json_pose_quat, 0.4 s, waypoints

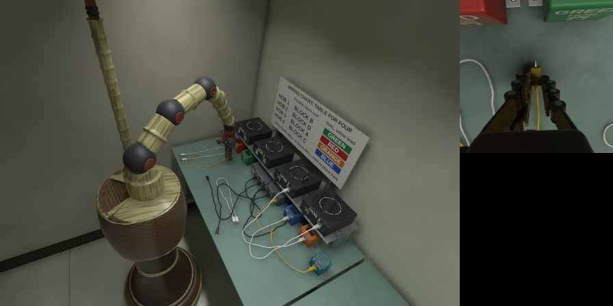R 573 404 34, 5 1 -100, 14 -99 0, 15. Base. Camera 124 -779 1164, 27 71 -65, 95 -30 7
{"arm": {"position": [0.573, 0.404, 0.034], "rotation": [0.004, -0.997, -0.071, -0.025], "gripper": 0.015}, "base": [0.000, 0.000, 0.000]}

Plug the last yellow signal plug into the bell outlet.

{"arm": {"position": [0.582, 0.337, 0.072], "gripper": 0.000}}
